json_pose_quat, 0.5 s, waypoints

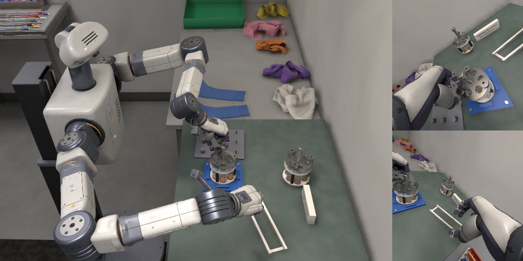R 559 -374 183, 0 31 -95, 82 54 18, 38, tips 14 20 125, 24 73 125, 6 73 125, -10 40 66, -22 39 60. L 491 -58 112, 0 0 -100, -98 -21 0, 10, tips 8 -29 125, 23 -64 126, 7 -45 71, -10 -41 64, -22 -40 58. Camera 495 -1082 1069, -6 76 -65, 100 4 -4
{"right": {"position": [0.559, -0.374, 0.183], "rotation": [0.072, -0.457, -0.876, -0.139], "gripper": 0.038, "thumb": [0.014, 0.020, 0.125], "index": [0.024, 0.073, 0.125], "middle": [0.006, 0.073, 0.125], "ring": [-0.010, 0.040, 0.066], "little": [-0.022, 0.039, 0.060]}, "left": {"position": [0.491, -0.058, 0.112], "rotation": [0.002, -0.778, 0.628, -0.001], "gripper": 0.010, "thumb": [0.008, -0.029, 0.125], "index": [0.023, -0.064, 0.126], "middle": [0.007, -0.045, 0.071], "ring": [-0.010, -0.041, 0.064], "little": [-0.022, -0.040, 0.058]}}

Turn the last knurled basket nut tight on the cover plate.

{"right": {"thumb": [0.014, 0.020, 0.124], "middle": [0.006, 0.074, 0.125], "little": [-0.021, 0.039, 0.059]}, "left": {"gripper": 0.000, "thumb": [0.014, -0.040, 0.122], "index": [0.017, -0.053, 0.123], "little": [-0.021, -0.040, 0.058]}}
